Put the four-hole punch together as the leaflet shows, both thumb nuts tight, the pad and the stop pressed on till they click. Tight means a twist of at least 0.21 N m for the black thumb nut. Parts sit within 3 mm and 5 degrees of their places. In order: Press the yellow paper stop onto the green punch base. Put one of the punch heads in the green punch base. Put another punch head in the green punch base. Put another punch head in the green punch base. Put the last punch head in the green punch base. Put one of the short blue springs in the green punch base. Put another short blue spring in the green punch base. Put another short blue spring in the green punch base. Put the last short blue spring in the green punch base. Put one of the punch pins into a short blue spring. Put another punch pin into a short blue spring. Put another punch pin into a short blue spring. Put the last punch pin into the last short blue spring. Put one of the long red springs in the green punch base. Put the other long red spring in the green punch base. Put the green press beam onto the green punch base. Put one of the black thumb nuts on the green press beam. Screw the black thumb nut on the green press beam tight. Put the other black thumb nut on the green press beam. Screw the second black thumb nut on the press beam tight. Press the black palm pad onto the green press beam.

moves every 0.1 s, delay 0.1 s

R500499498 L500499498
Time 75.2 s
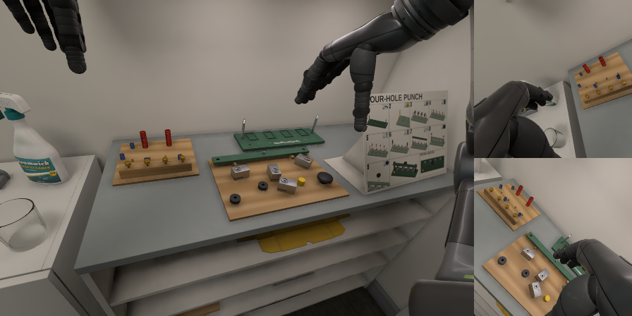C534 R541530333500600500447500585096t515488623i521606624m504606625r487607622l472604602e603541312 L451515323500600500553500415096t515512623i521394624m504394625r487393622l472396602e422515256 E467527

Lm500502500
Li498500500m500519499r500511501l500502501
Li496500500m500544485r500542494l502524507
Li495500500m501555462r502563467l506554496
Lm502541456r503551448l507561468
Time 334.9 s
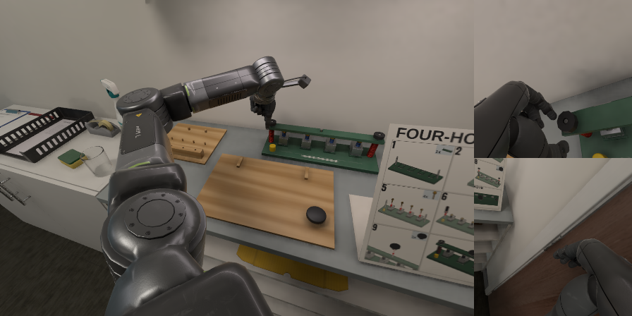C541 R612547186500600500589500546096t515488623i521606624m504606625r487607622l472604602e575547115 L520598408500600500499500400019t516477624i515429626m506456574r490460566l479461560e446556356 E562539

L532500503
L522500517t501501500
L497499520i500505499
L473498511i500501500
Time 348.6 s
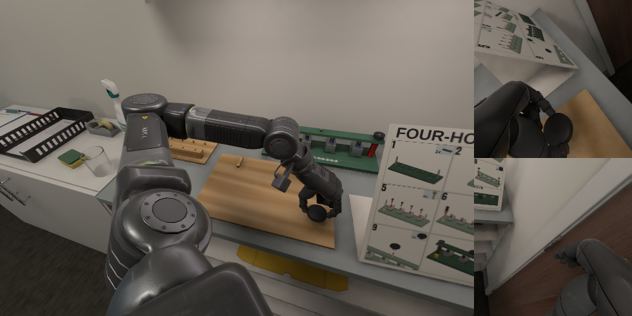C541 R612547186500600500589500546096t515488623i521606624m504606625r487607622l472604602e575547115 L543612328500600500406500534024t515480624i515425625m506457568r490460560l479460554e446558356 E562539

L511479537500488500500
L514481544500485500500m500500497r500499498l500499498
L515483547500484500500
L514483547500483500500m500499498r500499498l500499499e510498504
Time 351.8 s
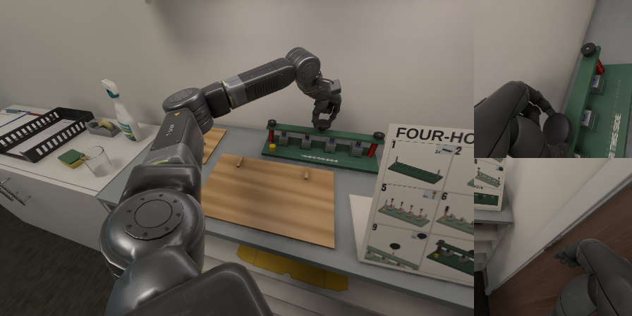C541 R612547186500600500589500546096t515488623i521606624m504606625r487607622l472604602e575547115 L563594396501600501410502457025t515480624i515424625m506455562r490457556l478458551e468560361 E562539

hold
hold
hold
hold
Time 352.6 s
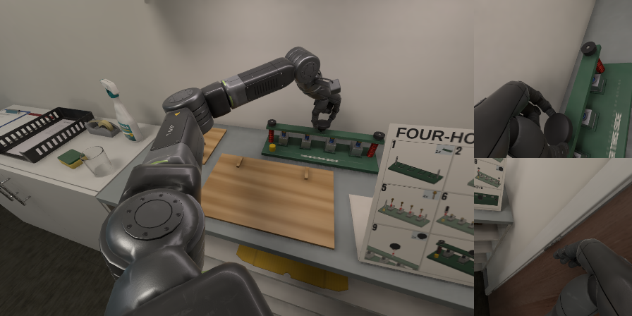C541 R612547186500600500589500546096t515488623i521606624m504606625r487607622l472604602e575547115 L563594396501600501410501457025t515480624i515425625m506455562r490457556l478458551e468560361 E562539

hold
L499499498
L500499497
L501499498
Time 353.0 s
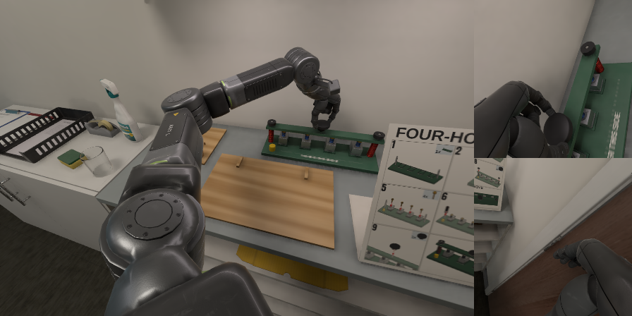C541 R612547186500600500589500546096t515488623i521606624m504606625r487607622l472604602e575547115 L563594395501600501410501457025t515480624i515425625m506455562r490457556l478458551e467560361 E562539

L502500499
L502499500
L502499501
L501498502
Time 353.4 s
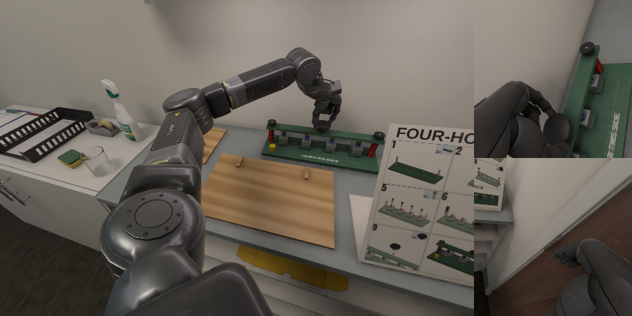C541 R612547186500600500589500546096t515488623i521606624m504606625r487607622l472604602e575547115 L563595395501600501410501457025t515480624i515425625m506455562r490457556l478458551e468560361 E562539

L500498502
L499499501
L499499500
L499499499
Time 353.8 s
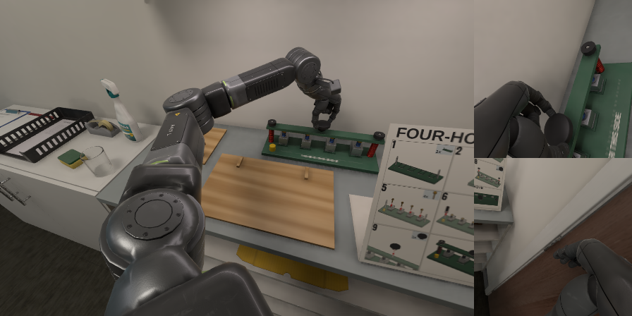C541 R612547186500600500589500546096t515488623i521606624m504606625r487607622l472604602e575547115 L563594396501600501410501457025t515480624i515425625m506455562r490457556l478458551e468560361 E562539

hold
L500499499
hold
hold
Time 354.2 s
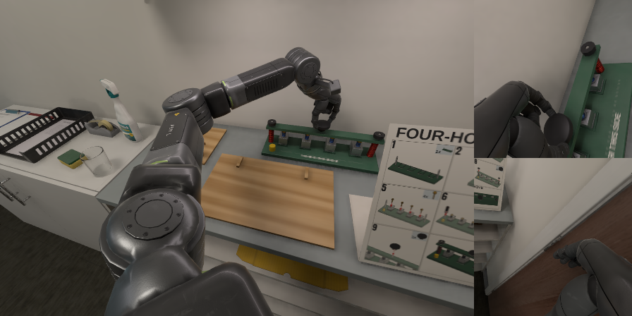C541 R612547186500600500589500546096t515488623i521606624m504606625r487607622l472604602e575547115 L563594396501600501410501457025t515480624i515425625m506455562r490457556l478458551e468560361 E562539

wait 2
L499499499
hold
L499499499
hold
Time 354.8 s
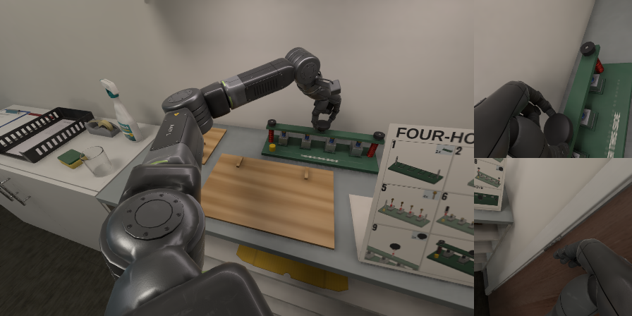C541 R612547186500600500589500546096t515488623i521606624m504606625r487607622l472604602e575547115 L563594395501600501410501457025t515480624i515425625m506455562r490457556l478458551e467560361 E562539

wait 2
L500500499
L500501499
L499503499
L499503500
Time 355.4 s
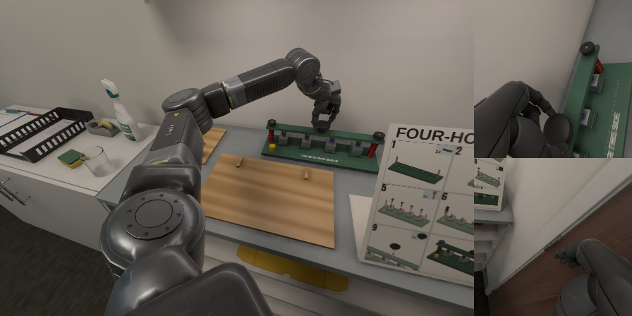C541 R612547186500600500589500546096t515488623i521606624m504606625r487607622l472604602e575547115 L563595395501600501410501457025t515480624i515425625m506455562r490457556l478458551e467560361 E562539

L499503500
L500502499
hold
hold
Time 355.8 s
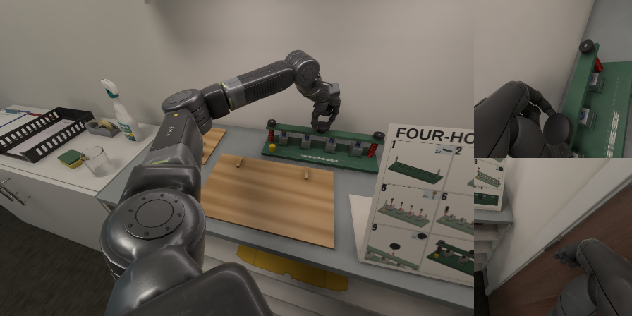C541 R612547186500600500589500546096t515488623i521606624m504606625r487607622l472604602e575547115 L563596395501600501410502457025t515480624i515425625m506455562r490457556l478458551e467560361 E562539

hold
L500502500
L499503500
L499503499
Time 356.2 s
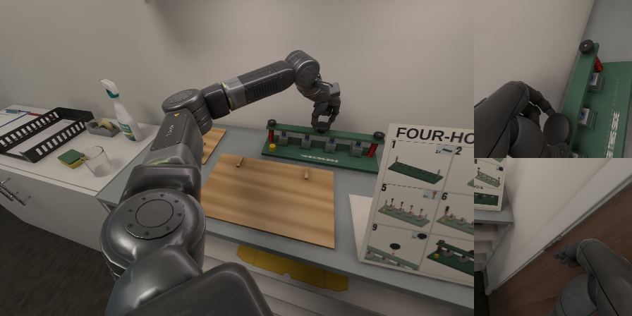C541 R612547186500600500589500546096t515488623i521606624m504606625r487607622l472604602e575547115 L563596395501600501410501457025t515480624i515425625m506455562r490457556l478458551e467560361 E562539

L499504499
hold
hold
L499499500
L499496500
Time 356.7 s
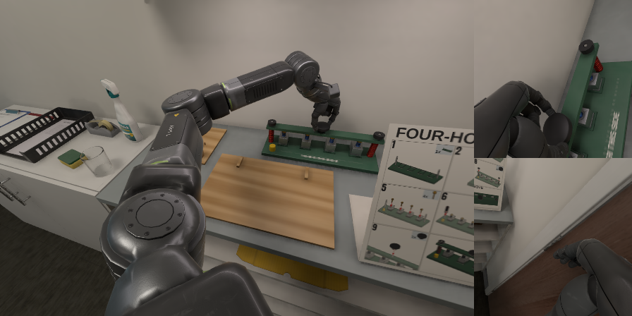C541 R612547186500600500589500546096t515488623i521606624m504606625r487607622l472604602e575547115 L563596395501600501410502457025t515480624i515425625m506455562r490457556l478458551e467561361 E562539

L500496500
L500496499
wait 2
Lt501492499i501509499
L499497499t500499500i500499500
Lt500501500
